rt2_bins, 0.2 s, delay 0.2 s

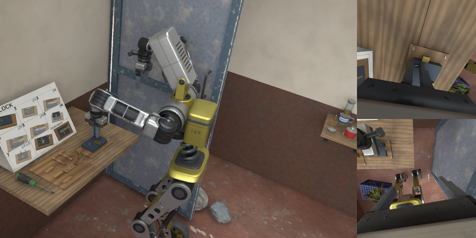R 304 -181 1152, 0 0 -100, 0 -100 0, 110. L 472 1 868, 0 0 -100, -99 17 0, 16. Base. Camera -237 1425 2005, 16 -83 -53, -95 -27 14

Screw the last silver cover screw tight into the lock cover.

0 128 128 128 128 128 128 0 128 129 128 128 128 128 255 128 128 128
